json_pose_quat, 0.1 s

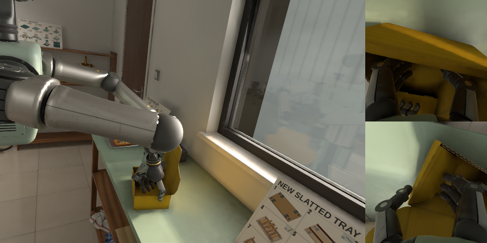R 526 -101 71, 15 1 -99, -24 97 -3, 60, tips 0 -40 145, 23 42 146, 0 38 147, -23 38 146. L 566 45 23, -8 -18 -98, 99 -13 -5, 59, tips 0 39 145, 23 -38 147, 0 -38 146, -23 -38 146. Base. Camera 145 -817 669, 52 80 -31, 85 -50 15
{"right": {"position": [0.526, -0.101, 0.071], "rotation": [0.073, -0.122, 0.990, -0.006], "gripper": 0.060, "thumb": [0.000, -0.040, 0.145], "index": [0.023, 0.042, 0.146], "middle": [0.000, 0.038, 0.147], "ring": [-0.023, 0.038, 0.146]}, "left": {"position": [0.566, 0.045, 0.023], "rotation": [0.043, 0.746, 0.659, -0.090], "gripper": 0.059, "thumb": [0.000, 0.039, 0.145], "index": [0.023, -0.038, 0.147], "middle": [0.000, -0.038, 0.146], "ring": [-0.023, -0.038, 0.146]}, "base": [0.000, 0.000, 0.000]}

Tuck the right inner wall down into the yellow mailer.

{"right": {"position": [0.527, -0.101, 0.063], "rotation": [0.142, -0.203, 0.966, -0.079], "index": [0.023, 0.040, 0.147], "ring": [-0.023, 0.038, 0.147]}, "left": {"position": [0.562, 0.047, 0.004], "rotation": [0.045, 0.745, 0.658, -0.097], "gripper": 0.061, "thumb": [0.000, 0.041, 0.145], "index": [0.023, -0.032, 0.148]}}
